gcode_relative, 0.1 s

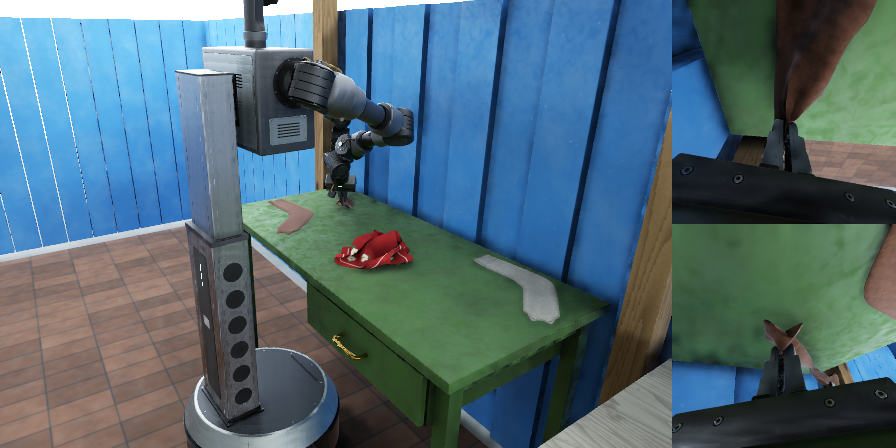R 459 126 856, 42 40 -81, -70 72 0, 4. L 594 369 858, 7 27 -96, -97 24 0, 4. Base. Camera -619 -1319 1448, 55 76 -36, 81 -58 0

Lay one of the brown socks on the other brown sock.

T1 G91 G1 X0.6 Y0.4 Z0.7 A0.0 B0.0 C0.4 S6.0
T2 G91 G1 X-1.0 Y1.0 Z0.3 A0.1 B-0.2 C0.4 S5.8
